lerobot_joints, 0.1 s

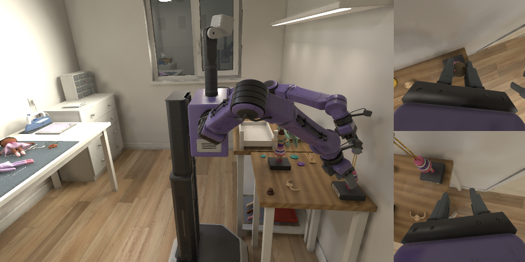R joints 153 46 9 115 97 25 19, 560 -297 965, 54 18 -82, 32 -95 0, 48. L joints 103 -9 71 45 83 66 8, 672 -123 1007, 45 -25 -86, -49 -87 0, 29. Torso joints 732. Base. Camera 134 -1096 1482, -14 92 -37, 99 13 -5
{"right_j1.pos": 153.1, "right_j2.pos": 46.0, "right_j3.pos": 9.0, "right_j4.pos": 115.0, "right_j5.pos": 97.2, "right_j6.pos": 24.6, "right_j7.pos": 18.8, "right_grip.pos": 51, "left_j1.pos": 103.3, "left_j2.pos": -9.4, "left_j3.pos": 71.1, "left_j4.pos": 44.6, "left_j5.pos": 83.2, "left_j6.pos": 66.3, "left_j7.pos": 7.8, "left_grip.pos": 30, "t1.pos": 732.0, "forward.pos": 0.0, "left.pos": 0.0, "turn_left.pos": 0.0}

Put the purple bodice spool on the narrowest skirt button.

{"right_j1.pos": 153.1, "right_j2.pos": 46.0, "right_j3.pos": 9.0, "right_j4.pos": 115.0, "right_j5.pos": 97.2, "right_j6.pos": 24.6, "right_j7.pos": 18.8, "right_grip.pos": 51, "left_j1.pos": 102.5, "left_j2.pos": -9.6, "left_j3.pos": 70.9, "left_j4.pos": 44.1, "left_j5.pos": 82.9, "left_j6.pos": 65.5, "left_j7.pos": 8.1, "left_grip.pos": 0, "t1.pos": 732.0, "forward.pos": 0.0, "left.pos": 0.0, "turn_left.pos": 0.0}
